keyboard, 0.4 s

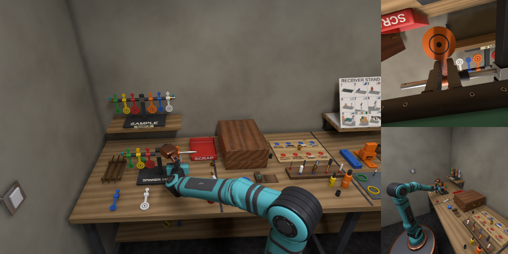R -98 808 1020, -2 9 100, -100 2 -2, 12. Base. Camera 939, -2 52 86, 100 4 0

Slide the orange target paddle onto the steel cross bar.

> a37 s1 x12
